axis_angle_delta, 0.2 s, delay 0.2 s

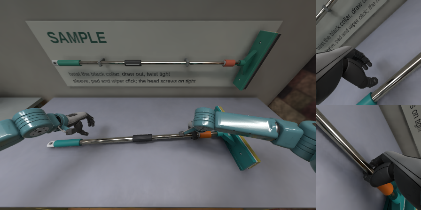R 467 -190 37, -24 -22 -95, 97 -1 -24, 0, tips 16 48 120, 23 60 126, 4 52 123. L 486 347 93, 5 -6 -100, -100 1 -5, 36, tips 15 -21 124, 21 -72 125, 4 -73 125. Base. Head 0 41. Camera 168 0 532, 75 0 -66, 0 -100 0

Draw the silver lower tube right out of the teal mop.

right position: 0.1 0.0 0.5; rotation: 0.11 -0.99 -0.05 0.2; gripper: 4.3; thumb: -0.1 -2.9 0.4; index: -0.2 1.5 -0.1; middle: 0.0 2.7 0.0
left position: -0.7 -9.9 0.1; rotation: -0.14 -0.99 0.00 3.9; gripper: 3.6; thumb: 0.0 -0.1 0.0; index: 0.1 0.0 0.0; middle: -0.1 0.1 0.0
